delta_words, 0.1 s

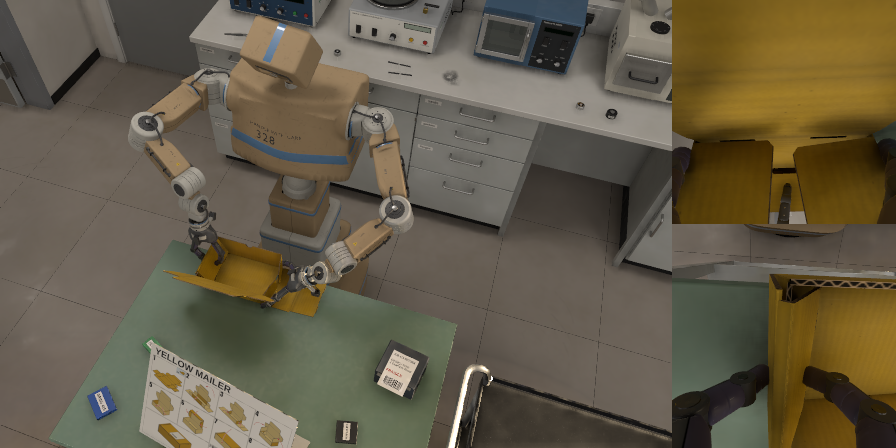R -384 1602 1078, 8 97 -21, 95 -14 -29, 22, tips 0 -17 144, 0 21 145. L -181 1629 1011, -71 66 24, -31 0 -95, 126, tips 0 82 142, 0 -81 142. Base. Camera 2506, 1 79 61, 100 -1 0

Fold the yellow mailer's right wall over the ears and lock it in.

R left 2 down 7 away 1 tipaway 0 close 16t500529484i500454472 L right 0 tipaway 0t500496502i500503501 B500500500
